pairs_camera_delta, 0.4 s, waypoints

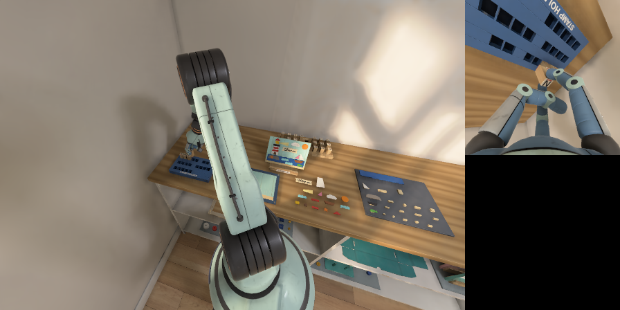R -210 -23 900, -33 61 72, -92 -38 -11, 26, tips 0 28 102, 15 7 150, -15 8 150. Base. Head -73 46. Camera 728, 0 -70 -72

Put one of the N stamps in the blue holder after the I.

position x=+0 y=+21 z=+22 rotation rx=-0.1 ry=+0.3 rz=+0.5 grip=-15 thumb thumb_x=+0 thumb_y=+0 thumb_z=-1 index index_x=-5 index_y=-1 index_z=-1 middle middle_x=+5 middle_y=-1 middle_z=-1 | base forward=+0 left=+0 turn_left=+0.0 | head pan=+0.1 tilt=+0.0
